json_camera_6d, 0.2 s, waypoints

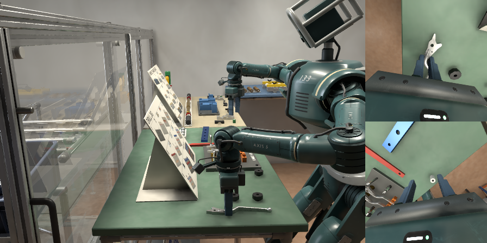R 248 -49 1655, 3 97 25, 56 -22 80, 56. L 129 248 972, 4 97 23, 6 -23 97, 12. Base. Camera 493, -4 -97 -24
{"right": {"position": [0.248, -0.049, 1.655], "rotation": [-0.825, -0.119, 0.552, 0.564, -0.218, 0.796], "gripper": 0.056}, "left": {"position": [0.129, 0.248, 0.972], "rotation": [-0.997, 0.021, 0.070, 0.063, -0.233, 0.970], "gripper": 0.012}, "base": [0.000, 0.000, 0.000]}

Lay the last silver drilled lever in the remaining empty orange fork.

{"right": {"position": [0.249, -0.049, 1.654], "rotation": [-0.825, -0.119, 0.552, 0.564, -0.218, 0.796], "gripper": 0.056}, "left": {"position": [0.129, 0.241, 0.970], "rotation": [-0.998, 0.024, 0.062, 0.054, -0.232, 0.971], "gripper": 0.000}, "base": [0.000, 0.001, 0.000]}
